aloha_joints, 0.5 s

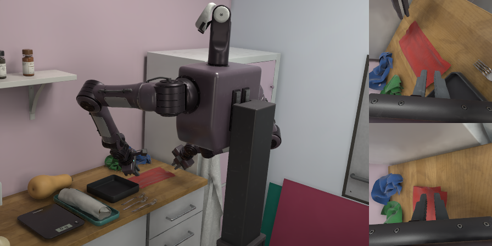R joints -17 36 -23 105 19 -47 -66, 473 -307 939, 66 -22 -72, -75 -7 -66, 14. L joints 86 15 -139 84 4 4 -161, 496 -61 969, 16 -67 -73, -54 56 -63, 14. Torso joints 933. Base. Camera -739 1156 1708, 60 -75 -27, -77 -64 6
[1.493, 0.270, -2.425, 1.464, 0.063, 0.075, -2.805, 0.13, -0.291, 0.624, -0.398, 1.838, 0.337, -0.819, -1.148, 0.13, 0.933, 0.000, 0.000, 0.000]

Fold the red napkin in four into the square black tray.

[1.493, 0.271, -2.425, 1.464, 0.063, 0.075, -2.805, 0.13, -0.285, 0.510, -0.261, 1.871, 0.186, -0.928, -0.996, 0.13, 0.933, 0.000, 0.000, 0.000]
